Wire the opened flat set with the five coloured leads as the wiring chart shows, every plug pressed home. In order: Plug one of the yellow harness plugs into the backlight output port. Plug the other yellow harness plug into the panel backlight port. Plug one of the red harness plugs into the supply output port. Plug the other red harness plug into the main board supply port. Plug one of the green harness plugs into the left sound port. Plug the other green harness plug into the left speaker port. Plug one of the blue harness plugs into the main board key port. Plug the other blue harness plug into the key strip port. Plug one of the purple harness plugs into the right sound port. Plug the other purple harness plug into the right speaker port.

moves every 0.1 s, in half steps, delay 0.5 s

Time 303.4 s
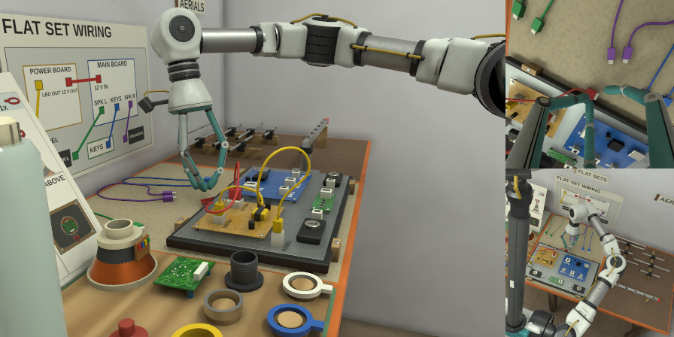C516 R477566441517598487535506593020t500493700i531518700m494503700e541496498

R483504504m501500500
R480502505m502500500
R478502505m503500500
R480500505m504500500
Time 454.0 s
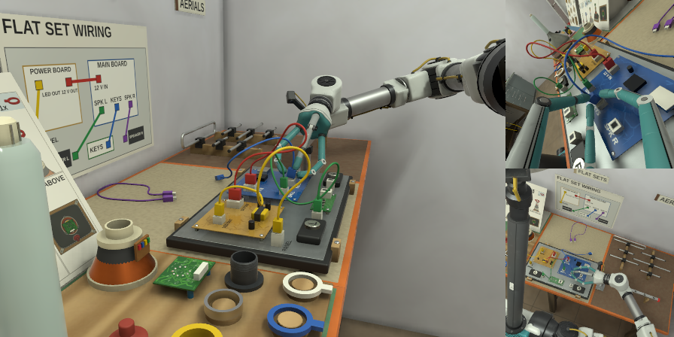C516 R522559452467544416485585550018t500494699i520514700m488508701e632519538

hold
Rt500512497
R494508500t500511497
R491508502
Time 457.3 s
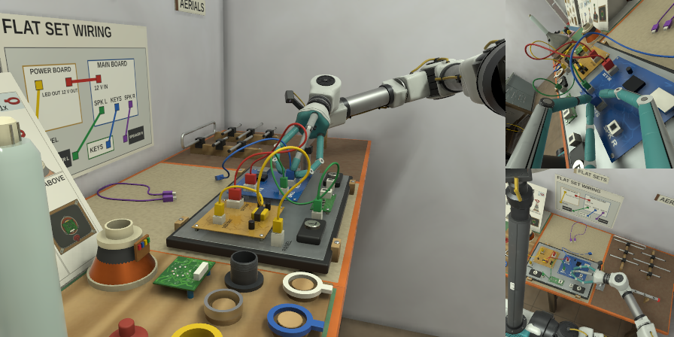C516 R521559452466544417486585551014t500498700i520514700m489507702e631519538

Rm508495500
Rt500494501m509494500
Ri493495499m511494500
Rt500501500i489493497m513494498
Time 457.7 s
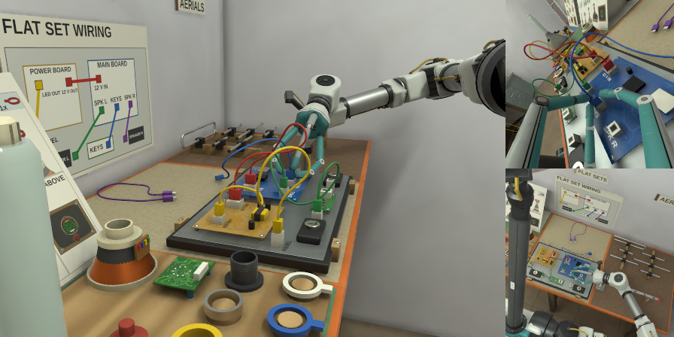C516 R521560451466544417486585551019t500492698i520514700m487508700e631519538

Ri485491495m517494496
Ri482491493m520495492
Ri480491493m520497493
Ri479492492m519500493
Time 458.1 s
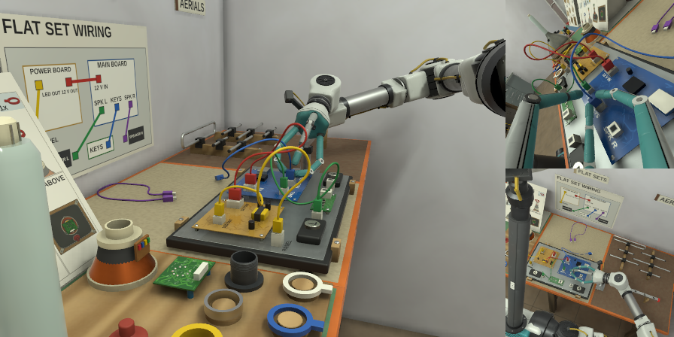C516 R521559451466544417486585551021t500479699i516509701m489505701e631519538

hold
hold
hold
hold
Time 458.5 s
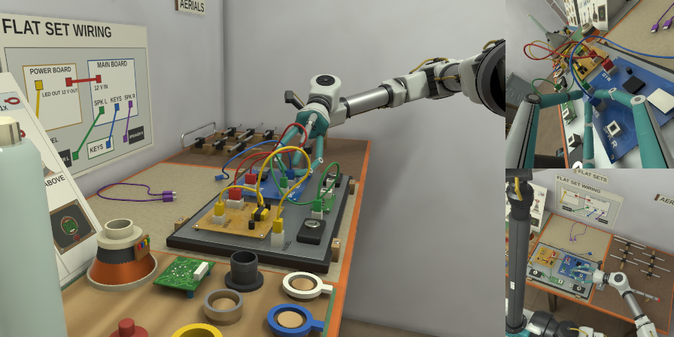C516 R521560452466544417486585551018t500480699i515507701m491503702e631519538

R501496496
hold
hold
R501492496
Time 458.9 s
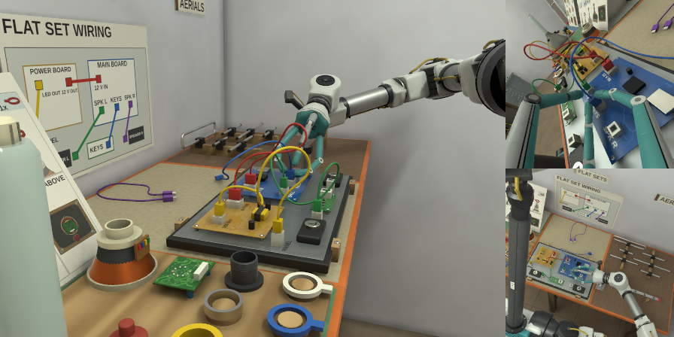C516 R521559451466544417486585551018t500480699i514508701m490503702e631519538

R501490496
R501488496
hold
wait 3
Ri512507500m496502500
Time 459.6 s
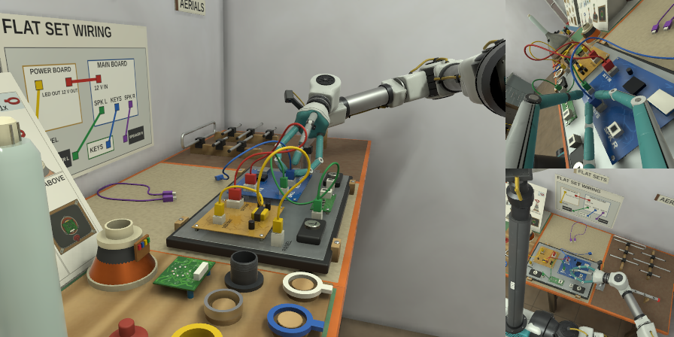C516 R521559451466544417486585551019t500480699i514509701m490505702e631519538

Ri511506499m495503500
Ri511505499m494502500
Ri509504500m497501500
Ri504501500m501500498
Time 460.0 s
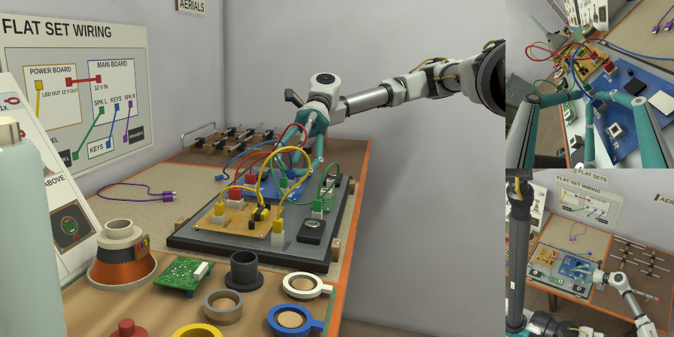C516 R521559451466544417486585551020t500480699i513510701m489506702e630519538

Ri501499500
hold
Rm500500499
hold
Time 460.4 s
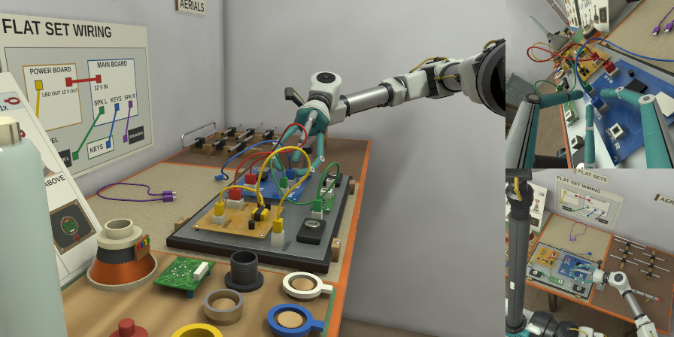C516 R521558451466544417486585551031t500480699i524516700m484509702e631519538

hold
R505486512i500499500
R509472529502500500500
R501450554515496500500
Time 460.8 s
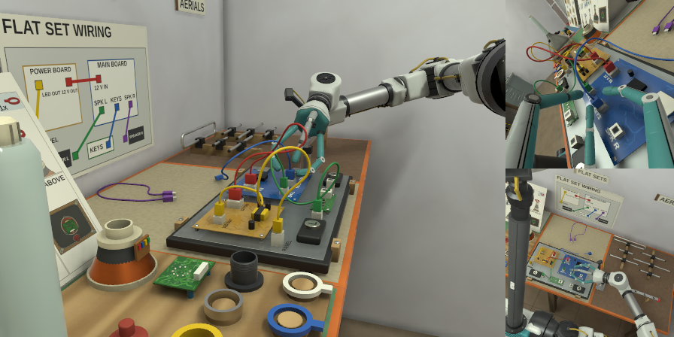C516 R521558451466544417486585551033t500480699i527517700m485509700e631519538

R488434571529492499500e476472504
R458430578546484497500
R434436574559480494500
R414450565566476492500
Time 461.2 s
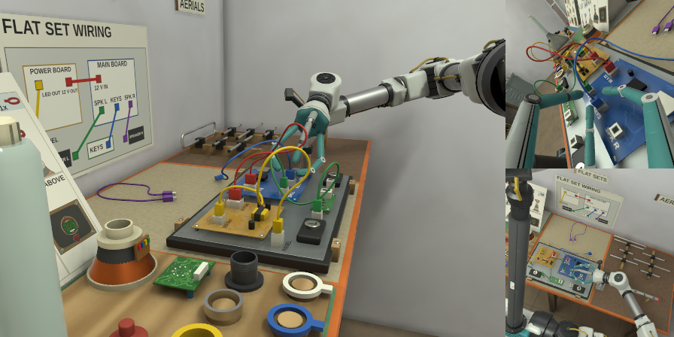C516 R521558451466544417486585551033t500480699i527516700m485509699e631519538

R402468552571474489500
R397486540571472487500
R394498529571472487500
R392510520570470485500e315434439
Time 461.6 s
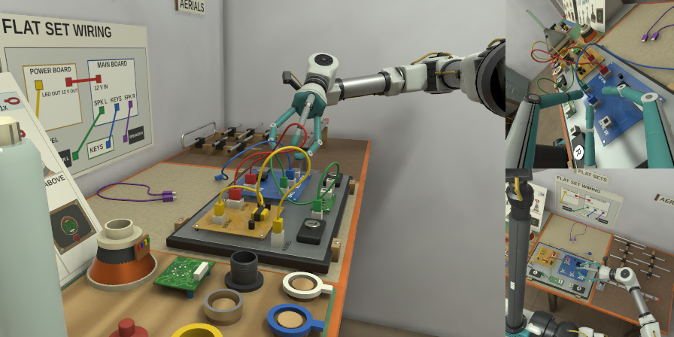C516 R520551461469553421484579560033t500480699i527516700m485509699e629516539

R394524511568468482500e318432421
R399544491567466480500
R409568475565466479500
R432588468554470483500
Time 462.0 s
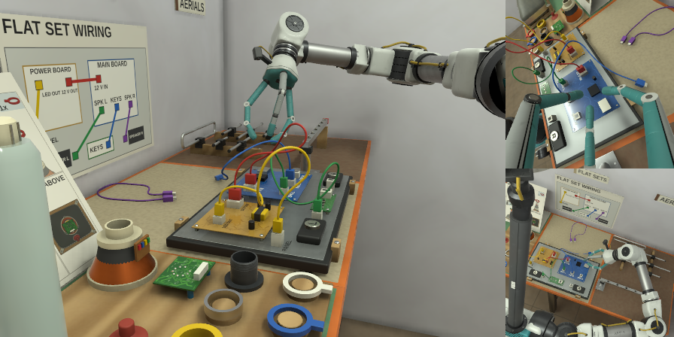C516 R506547472482579442477554581033t500480699i527516700m485509699e603509538

R456594470541478485500
R480572481525486492500
hold
R500516494
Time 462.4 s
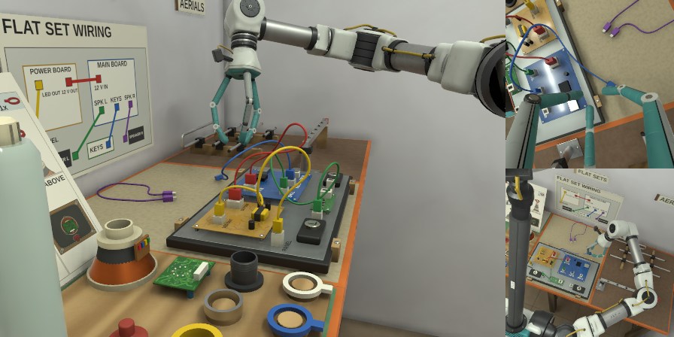C516 R490551477498596472466526590033t500480699i527516700m485509699e574499527

hold
hold
hold
Rt500510501m509494500
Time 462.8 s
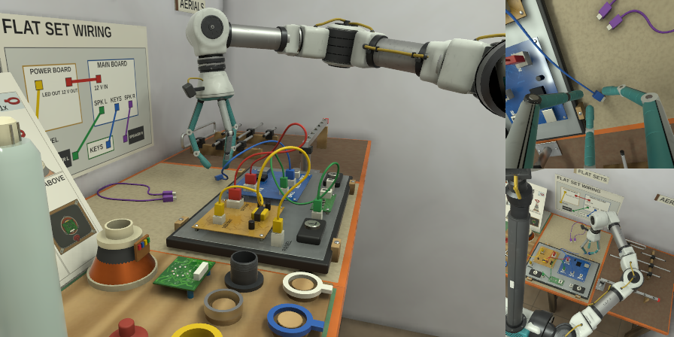C516 R482565475510599497455507589033t500480699i527516700m485509699e556498515

hold
Rt500510500
hold
hold
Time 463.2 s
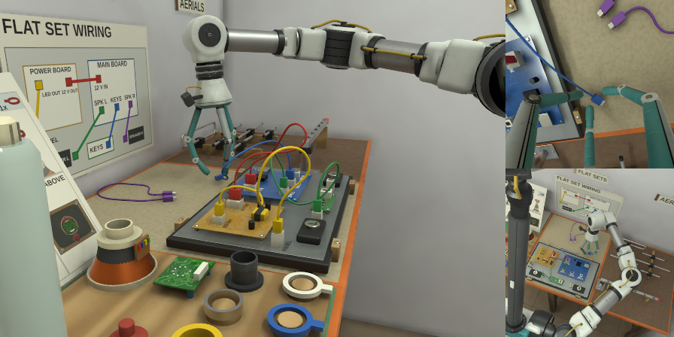C516 R482567474510599499454506588033t500480699i527516700m485509699e555498514

hold
hold
hold
hold
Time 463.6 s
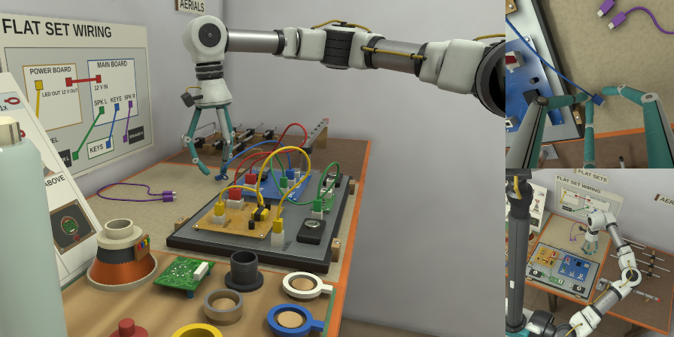C516 R482567474510599499454506588019t500491700i527516700m494503699e555498514

R505510505506496491500
R507520512512494484500
R508526510512494484500
R505520505
R504510501
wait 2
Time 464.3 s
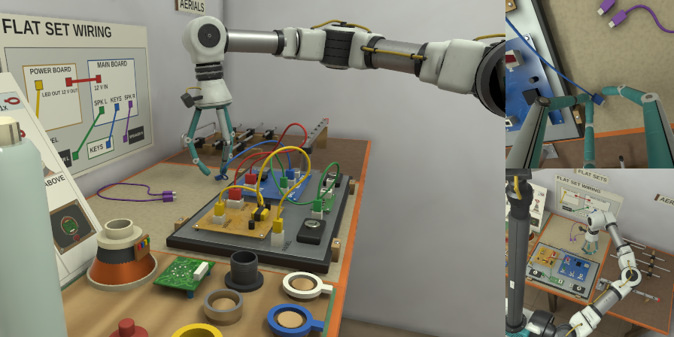C516 R482568475512599500453505588017t500493700i527516700m494503700e555498514

hold
hold
Ri487493500
hold
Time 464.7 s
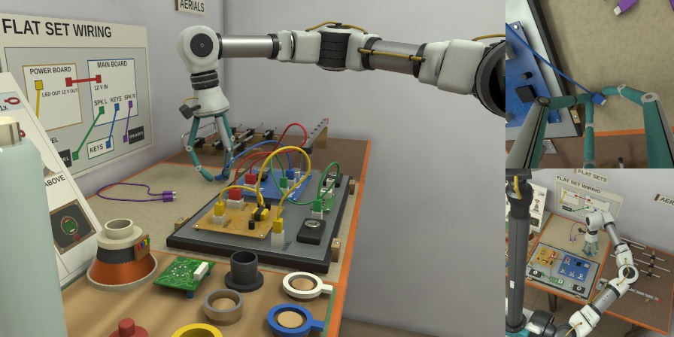C516 R483571477517598505452504587017t500493700i527516700m494503700e552499511

Ri489494500
Ri489494498m502500500
Rt500502499i485492496m505501499
Ri482490494m508502498
Rt500503499i481489493m511503497
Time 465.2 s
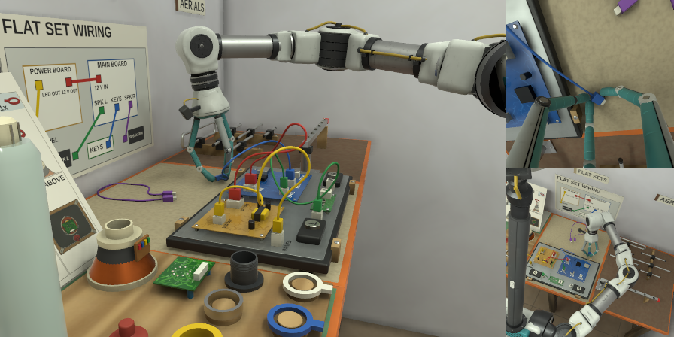C516 R483571477517598505452504587012t500493700i521512700m494503700e552499511

Rt500504499i482489493m514504496
Rt500505499m517505495
hold
hold
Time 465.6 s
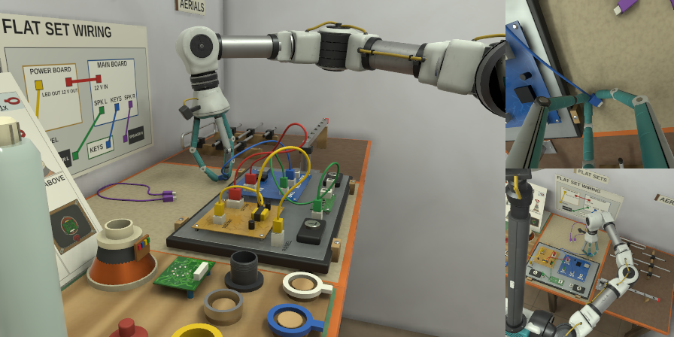C516 R483571477517598505452504587010t500493700i516509701m491502700e552499511

hold
R502476499
R507454498498500501500
R519420499491506504500
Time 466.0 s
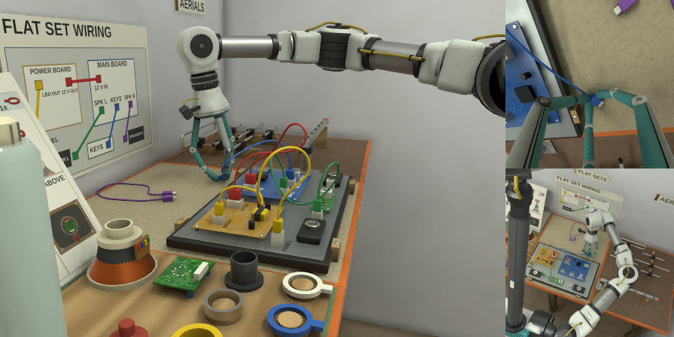C516 R483571477517598505452504587009t500494700i516509701m492504700e552499511

R539400500483512508500
R564390502472522512500e583478564
R584392501463528515500
R605406493453534515500
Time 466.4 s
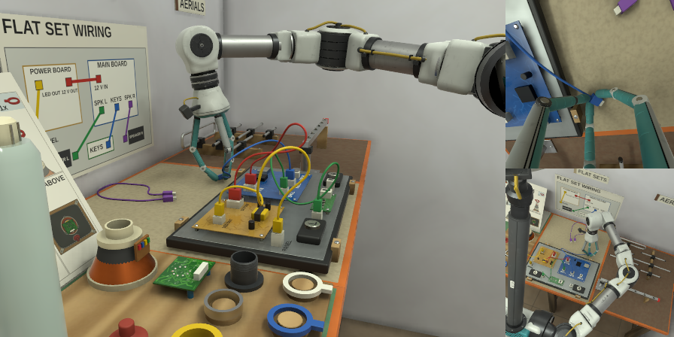C516 R483570477517598505452504587009t500494700i517508701m492505700e552499511

R619424485447538515500
R628448474443540514500
R632468465439540512500e687560576
R634484459438538509500e699562560
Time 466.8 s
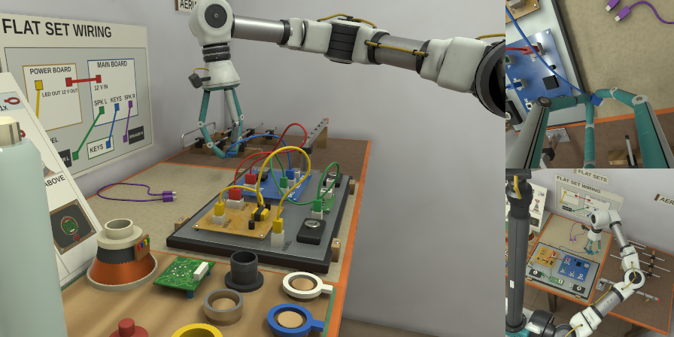C516 R489556476512599494458511590009t500494700i517508701m493505700e558495516

R633494455435538506500
R629502446433536506500
R622508434433536504500
R602520414434532502500
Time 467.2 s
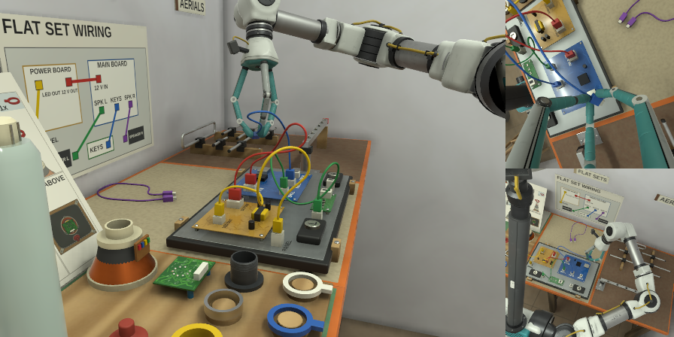C516 R506544472499594466474533591009t500494700i517508701m493505700e582498531

R578532396434530500500
R546544384436526498500
R520554381443522498500
R505564398453518498500
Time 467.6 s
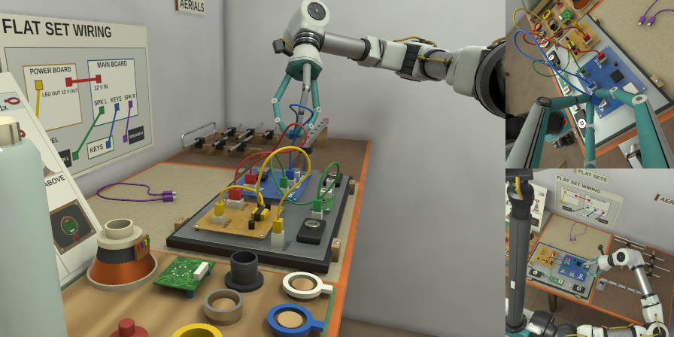C516 R526542464485577438489561578009t500495700i517508701m493505700e613507539

R499570423468512498500
R499554454482508499500
hold
hold
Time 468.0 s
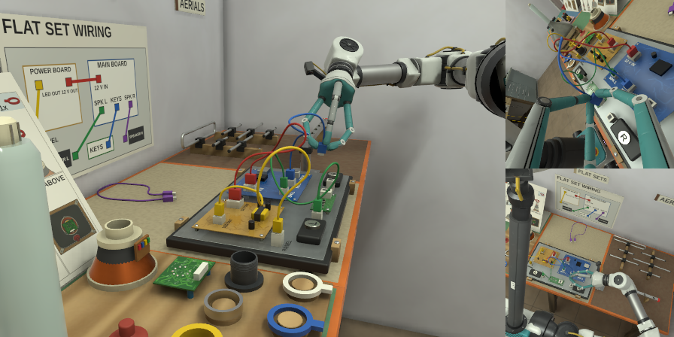C516 R537546446474552419499584554009t500495699i517508701m493505700e638513537

hold
R501498496500500500500
hold
hold
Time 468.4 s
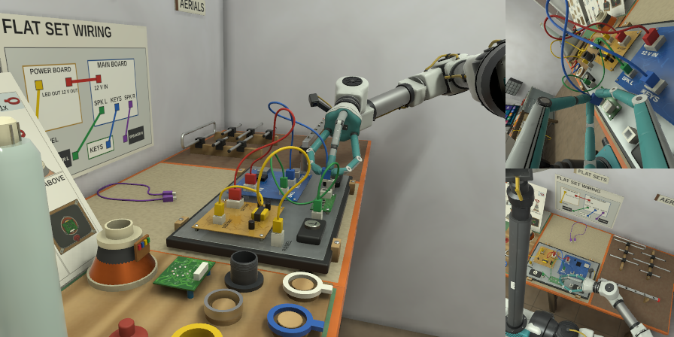C516 R536555435468537413503593538009t500495699i517508701m493505700e639516537

hold
hold
hold
hold
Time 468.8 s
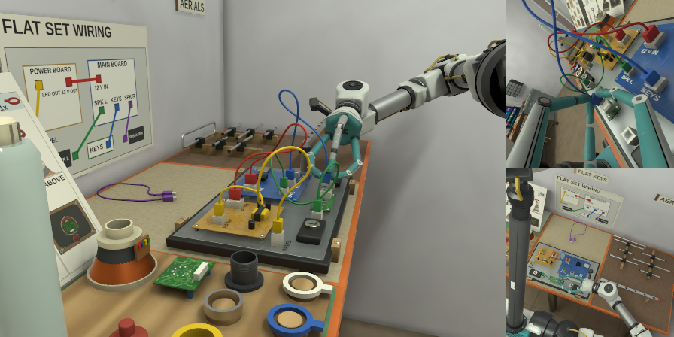C516 R536556434468536412503593537009t500495699i517508701m493505700e639517537

hold
hold
hold
hold
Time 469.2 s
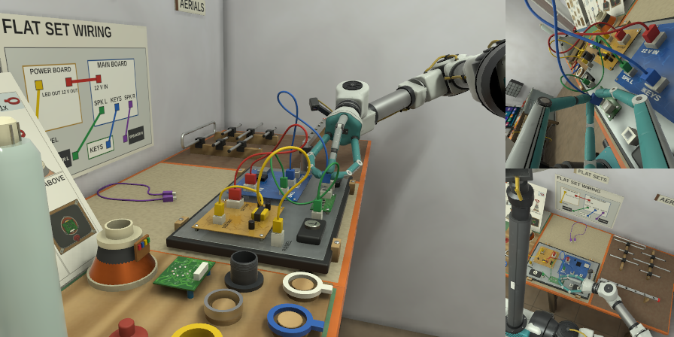C516 R536556434468536412503593537009t500495699i517508701m493505700e639517537

R502502499497504497500
R502504500494508492500
R503506503492512490500
R503508503493512488500
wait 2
R502500499499502498500
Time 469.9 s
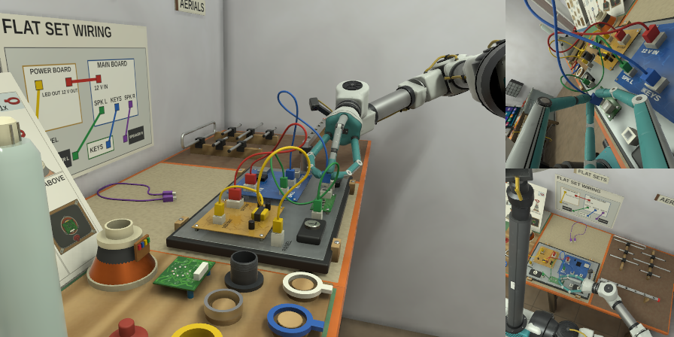C516 R536556434468536412504593537009t500495699i517508701m493505700e639517537

hold
hold
hold
R499500496
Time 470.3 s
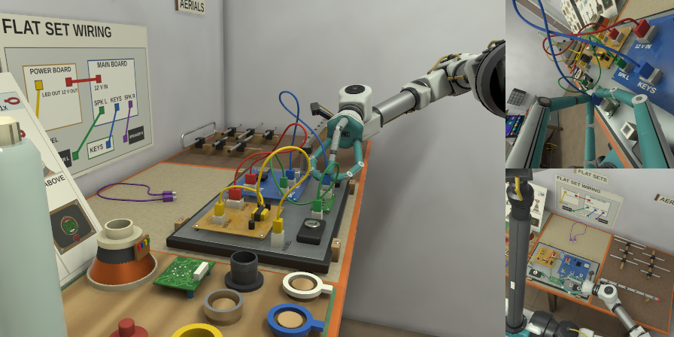C516 R536557435465534413511594532009t500495699i517508701m493505700e641516537

R500502494
R500504492
R500504492
R501504494
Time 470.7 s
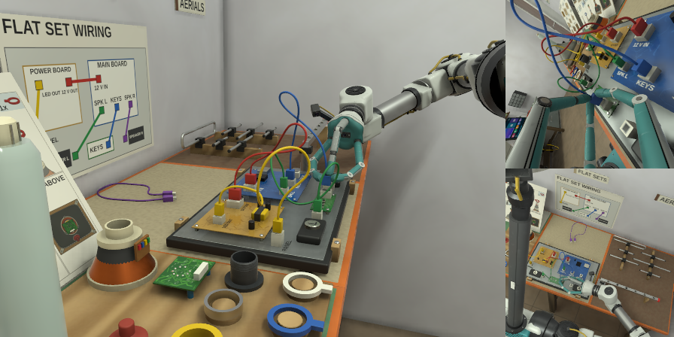C516 R536557435464534413512594532009t500495699i517508701m493505700e642516537

R501504496
hold
hold
hold
R500500498
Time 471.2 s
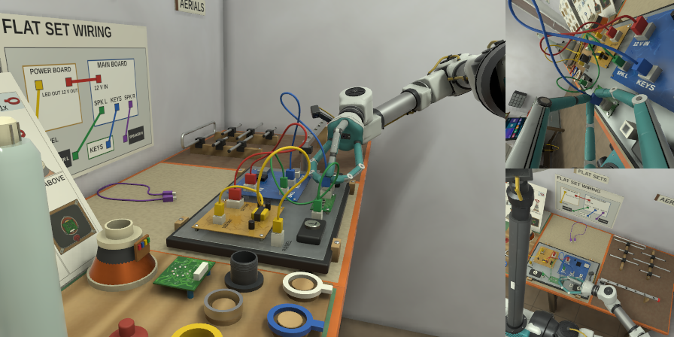C516 R536558434464534413512594532009t500495700i517507701m493505700e641517537

R500502500
R500504500
R500506502
hold
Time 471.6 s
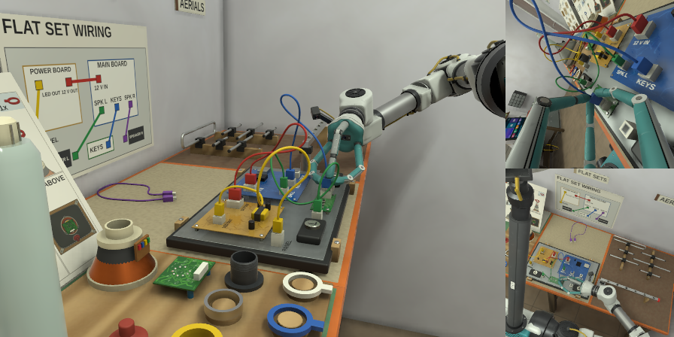C516 R536558434464534413512594532009t500494700i518507701m493505700e641517537

hold
Rt500501499i494503498m502499499
Rt500502499i490505497m503499500
Rt500503498i486506495m505499499
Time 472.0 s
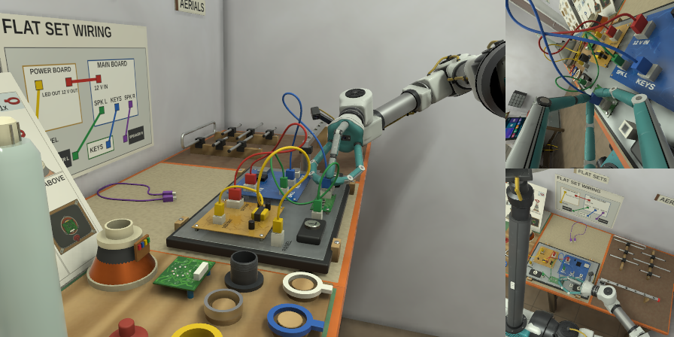C516 R536559434464534413512594532009t500494700i518506701m493504700e641517537

Rt500506498i482507495m508501499
Rt500508498i479506495m510503498
Rt500509498i477504495m513504496
hold
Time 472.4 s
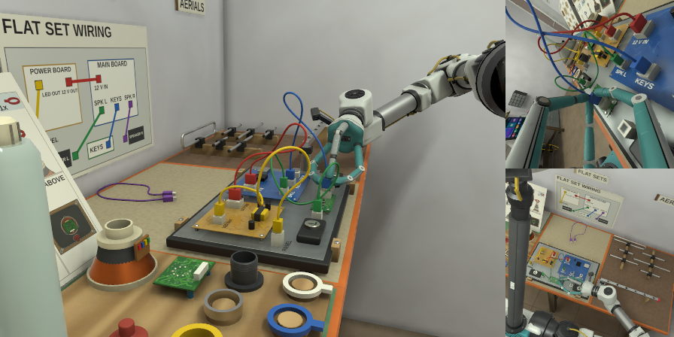C516 R536559435464534413512594531010t500492700i518506701m493503700e641517537

hold
hold
hold
R505504497
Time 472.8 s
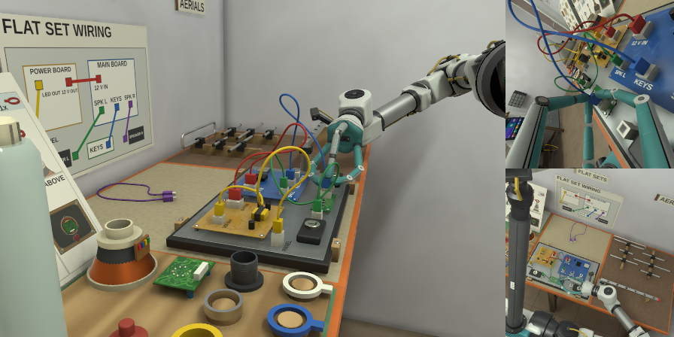C516 R536559435464534413512594531010t500493699i516509699m492502701e641517537

R505506497
R507506498
hold
hold
R505506497
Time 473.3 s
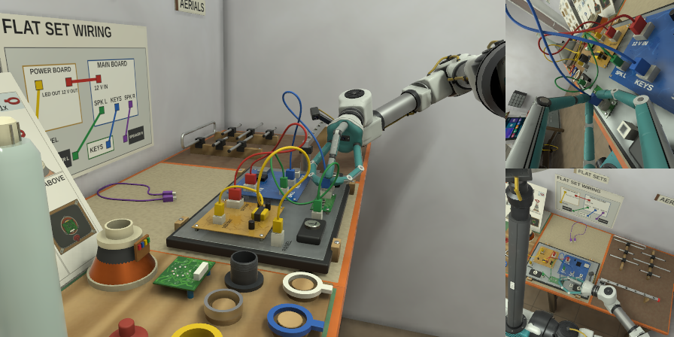C516 R536559435464534413512594531010t500494700i516510700m492504700e641517537

hold
hold
hold
hold
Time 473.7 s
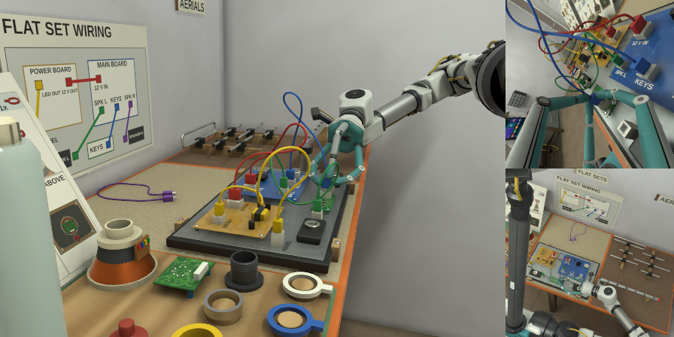C516 R536559435464533413511594531010t500494700i517510700m492504700e641517537

R503502497
R501498496t500500499i494496499m504499499
R501496496503496503500i491495498m506499498
R501494496505494505500i487494497m508499498
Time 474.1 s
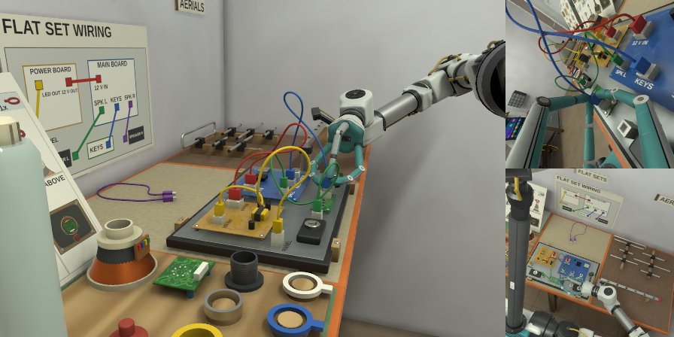C516 R536559435464533413511594531010t500494700i517510700m492504700e642517537

R500494498506492510500t500503500i483495495m510500497
R500496498506492510500t500504500i479495493m512500496
R500498498504492509500t500505501i478495493m514501496
hold
R501498496501498502500
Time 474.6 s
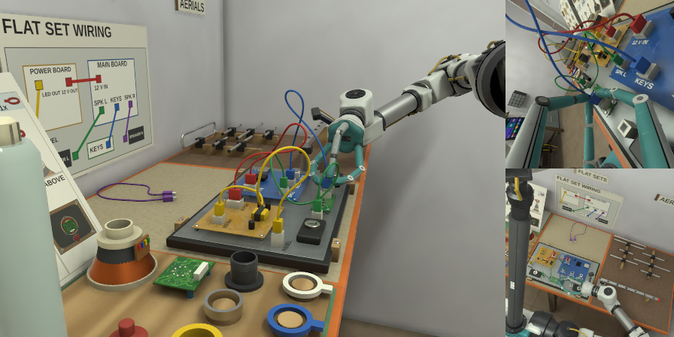C516 R537559435464534413511594532011t500492699i518508701m492503700e641517537

Rt500500497i497495498m505501498
Rt500497497i495493497m508501497
Rt500496497i493491496m511501496
R500498498t500499498i488492495m512502496
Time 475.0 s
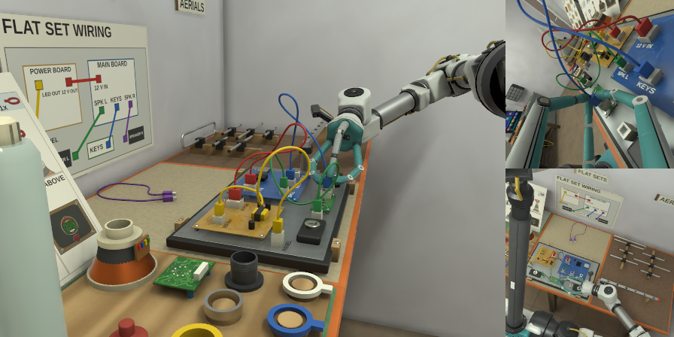C516 R537559435466534412505594535010t500493700i515510700m492503700e640517537

Rt500502500i484494495m513503497
Rt500505502i479496494m514504497
hold
hold
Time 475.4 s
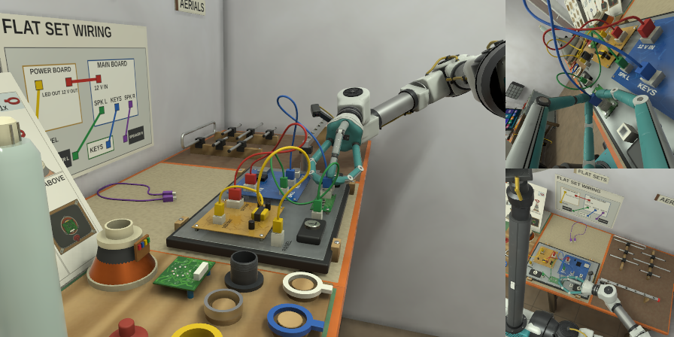C516 R537559434467534412504594535011t500492699i517508700m492503700e640517537

hold
hold
hold
hold
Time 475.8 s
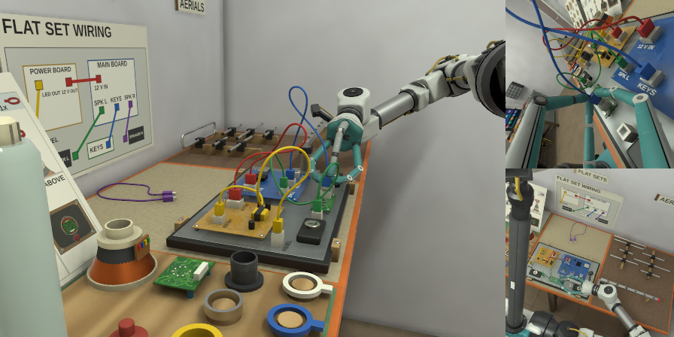C516 R537559434466534412504593535010t500492699i518507700m493504700e640517537

hold
hold
hold
hold
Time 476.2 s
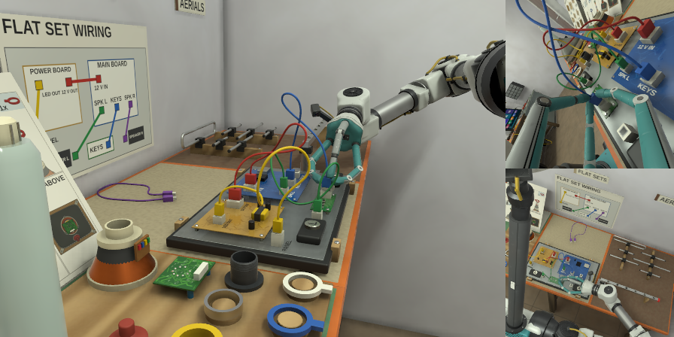C516 R537558434466534412504594535010t500493700i517508700m493504700e640517537

hold
hold
R502500499
R502502499
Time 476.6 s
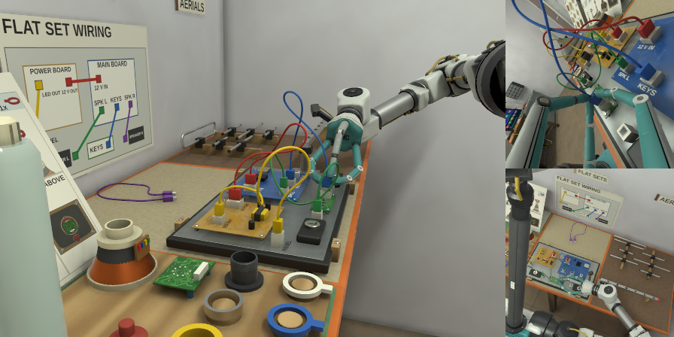C516 R537558434466534412504594535010t500493700i517508700m493504700e640517537

R502504499
Rt500500499i495500499m502498499
Rt500501499i491500499m504498499
R500502498i487500498m506498498
Rt500504499i483500497m508499498
Rt500506499i479500495m510500497
Rt500507498i476500493m512501496
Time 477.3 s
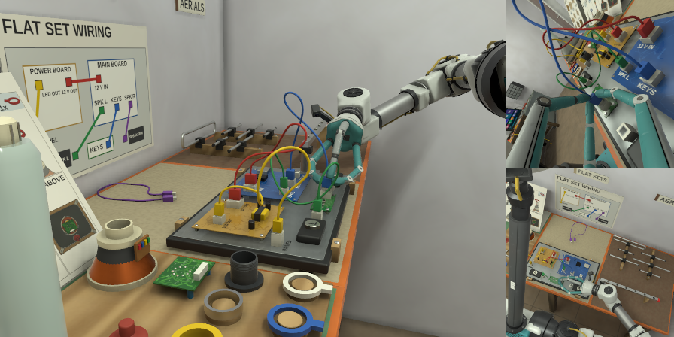C516 R537559434466534412504594535010t500493700i517508700m493504700e640517537

hold
hold
hold
R505504497
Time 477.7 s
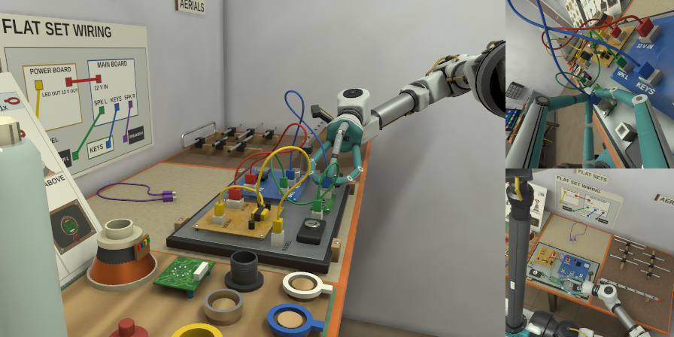C516 R537559435466534412504594535011t500492700i517508701m492502700e640517537

R507506498
R507508498
R507510498
R507510498t500502499i495498497m504501499
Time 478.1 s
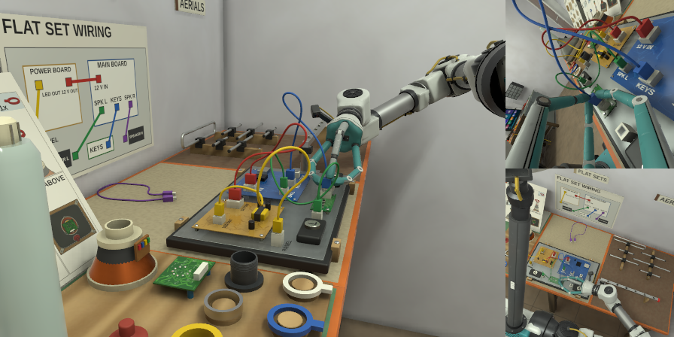C516 R536559435466534412504594535010t500493700i516509701m492503700e640517537

Rt500504499i492498496m506502499
Rt500507499i488500495m508504499
Rt500511497i483503495m509505498
Rt500514496i479505495m511506498
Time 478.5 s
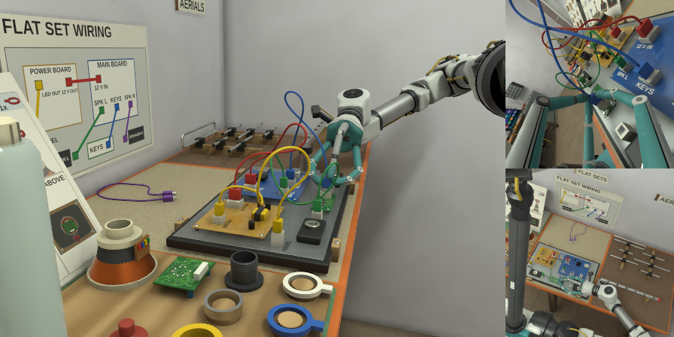C516 R537559435466534412503594535010t500492700i516509701m492502700e641517537

Rt500517494i476504495m512506497
hold
hold
hold
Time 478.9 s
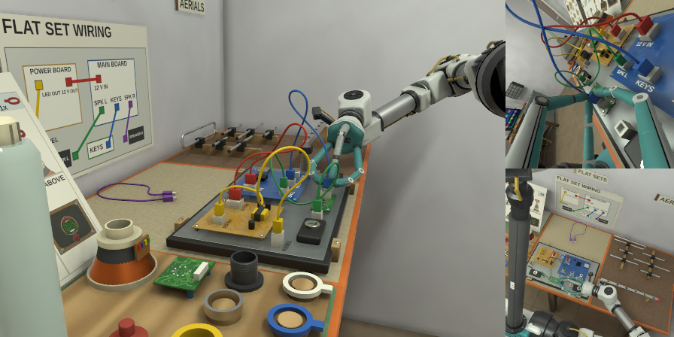C516 R537560435466534412503594535012t500490701i518505699m493502700e641517537

Rt500502499i492501499m502497499
Ri488501498m503495498
Rt500505498i483502497m505495497
R502506499t500509497i479505496m507498497
